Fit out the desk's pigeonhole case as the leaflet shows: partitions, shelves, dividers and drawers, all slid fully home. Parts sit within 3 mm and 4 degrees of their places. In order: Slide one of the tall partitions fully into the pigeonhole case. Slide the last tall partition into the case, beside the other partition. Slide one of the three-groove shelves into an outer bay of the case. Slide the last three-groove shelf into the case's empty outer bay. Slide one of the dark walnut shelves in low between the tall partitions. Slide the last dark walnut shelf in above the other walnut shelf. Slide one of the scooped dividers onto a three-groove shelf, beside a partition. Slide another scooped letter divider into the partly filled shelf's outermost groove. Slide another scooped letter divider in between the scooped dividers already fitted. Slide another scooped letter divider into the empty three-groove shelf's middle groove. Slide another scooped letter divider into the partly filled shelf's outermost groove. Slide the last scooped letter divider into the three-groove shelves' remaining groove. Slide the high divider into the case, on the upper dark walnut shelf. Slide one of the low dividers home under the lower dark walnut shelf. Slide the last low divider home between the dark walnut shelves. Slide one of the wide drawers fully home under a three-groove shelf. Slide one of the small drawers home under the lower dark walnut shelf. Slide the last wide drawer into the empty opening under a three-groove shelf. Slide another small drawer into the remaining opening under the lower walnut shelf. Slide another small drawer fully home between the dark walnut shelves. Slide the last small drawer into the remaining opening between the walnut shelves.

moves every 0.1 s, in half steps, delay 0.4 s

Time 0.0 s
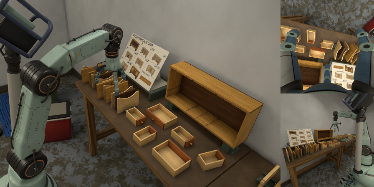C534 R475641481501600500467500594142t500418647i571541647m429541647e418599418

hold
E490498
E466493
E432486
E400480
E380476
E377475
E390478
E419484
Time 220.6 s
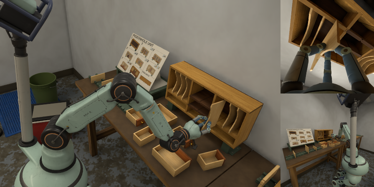C534 R597682462583495555445501583001t500489646i504505645m494505644e490619438

R487500490
R497500497500500500500
hold
hold
R502500501501500496500
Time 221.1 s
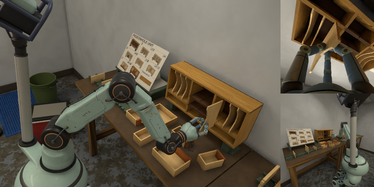C534 R592683459583495556444501583001t500489646i504505645m494505644e489617436

R506500502504500495500
R507500503504500495500
R505500504502500494500
R505500504502500494500
R505500504504500495500
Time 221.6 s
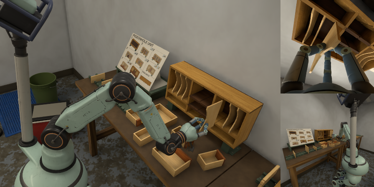C534 R593683459583493556444501583001t500489646i504505645m494505644e489617436

R505500504504500495500
hold
hold
R500500500
hold
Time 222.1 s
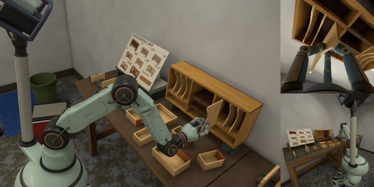C534 R594682460582487555444501583001t500489646i504505645m494505644e492620436

hold
R502500501
R504500501
R507500505
R510500508
R513500509
R512500509
R507500505
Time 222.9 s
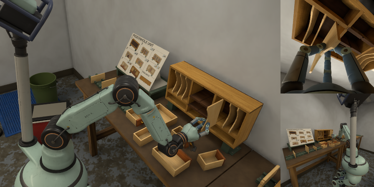C534 R595683460582487555444501583001t500489646i504505645m494505644e492621436

hold
hold
hold
hold
hold
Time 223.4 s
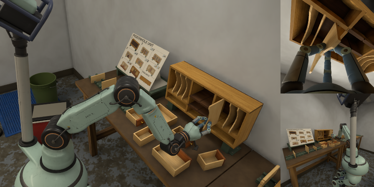C534 R598683462582487555444501583001t500489646i504505645m494505644e493622437

R501500498
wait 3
R516500513
R535500526
R543500532
R545500533
R547498533
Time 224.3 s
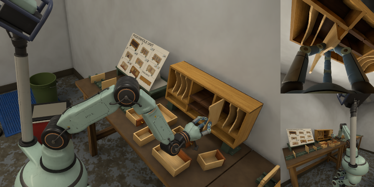C534 R598683462582487555444501583001t500489646i504505645m494505644e493622437

R546500535
R545500533
R542500529
R531500520
R520500514
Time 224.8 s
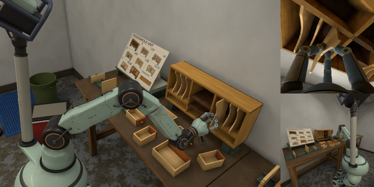C534 R610682471582486556444502583001t500489646i504505645m494505644e497629441

R515500510
R513500509
R509500505
hold
hold
